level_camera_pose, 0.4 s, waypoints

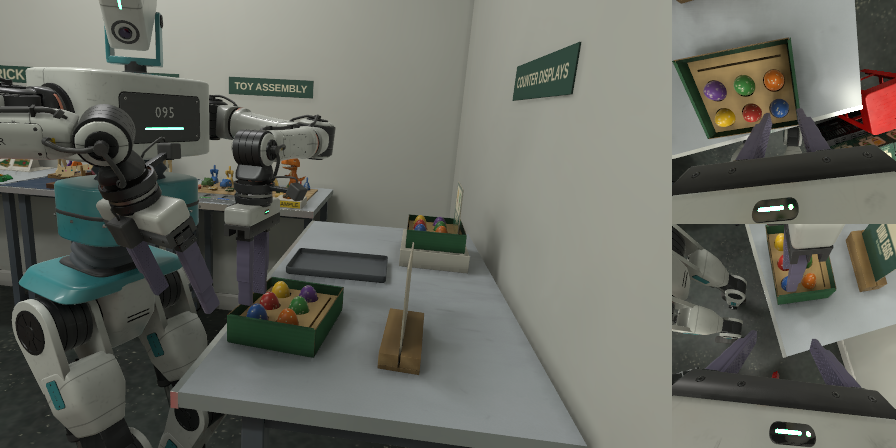R -214 279 657, 22 91 36, 85 0 -52, 100. L -133 329 797, 0 100 0, -27 0 -96, 48. Base. Camera 1200, 1 24 97, 100 -5 0
R447570414522591536585500448100 L467582449500600500473500404048 B500500500

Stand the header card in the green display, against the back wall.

R452570418520591537588500453100 L470582454500600500479500402048 B500500464
